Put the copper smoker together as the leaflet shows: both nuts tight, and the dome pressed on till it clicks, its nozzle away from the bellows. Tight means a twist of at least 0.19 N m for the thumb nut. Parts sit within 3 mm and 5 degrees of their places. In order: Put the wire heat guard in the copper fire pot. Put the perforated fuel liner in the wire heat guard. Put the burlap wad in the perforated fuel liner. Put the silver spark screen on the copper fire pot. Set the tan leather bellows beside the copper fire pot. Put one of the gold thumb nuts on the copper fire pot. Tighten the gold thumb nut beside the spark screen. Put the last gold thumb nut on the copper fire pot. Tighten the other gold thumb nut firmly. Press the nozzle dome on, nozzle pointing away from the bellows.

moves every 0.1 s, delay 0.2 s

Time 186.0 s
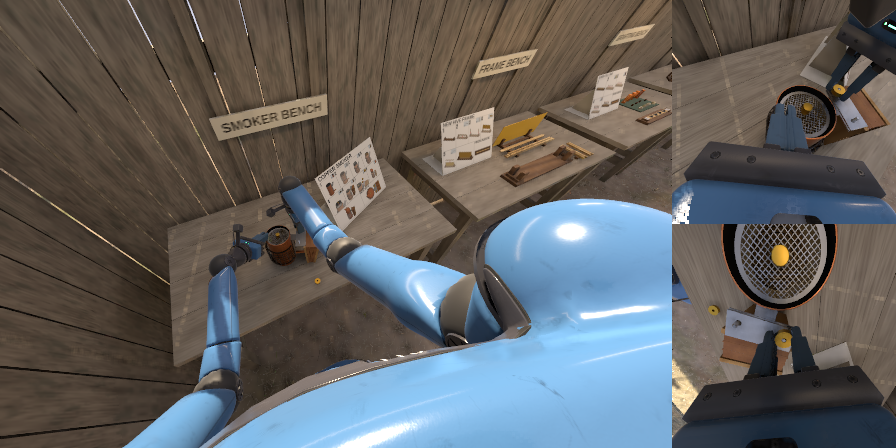C552 R460685387500600500452500588023e504624320 L429679375526549583595500470003e435648249 E475552

R499500501500516501500
R499500501500515500500
R499500502500514500500
R499500502500513500500
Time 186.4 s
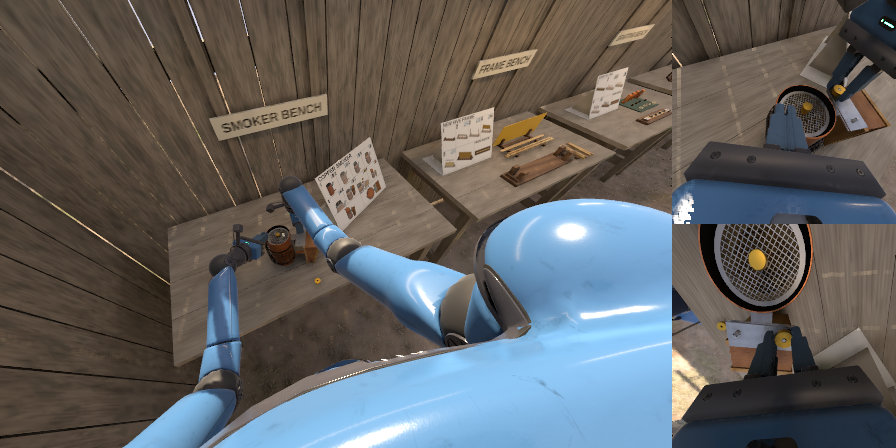C552 R460685387500600500473500596023e504624320 L429679375526549583595500470003e435648250 E475552

R499500502501513500500
R499500502501512500500
R500500502500508500500
hold
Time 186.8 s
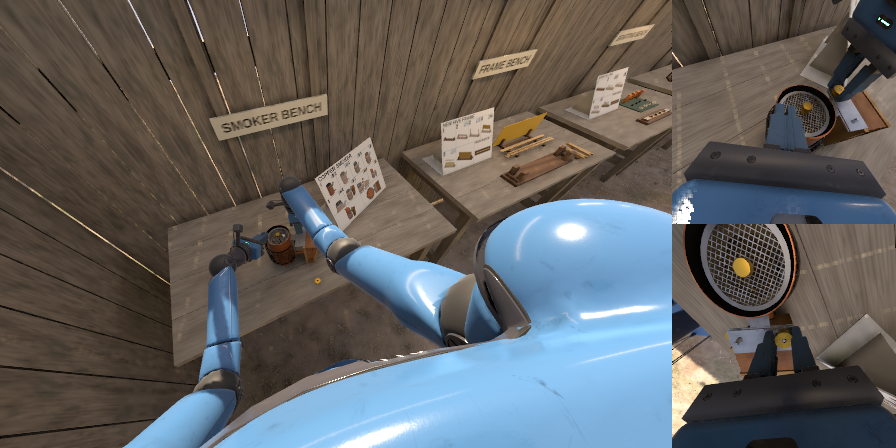C552 R460685386500600500490500600024e504624320 L429679375526549583595500470003e435648250 E475552

hold
R501500501500500500515
R501500499
hold
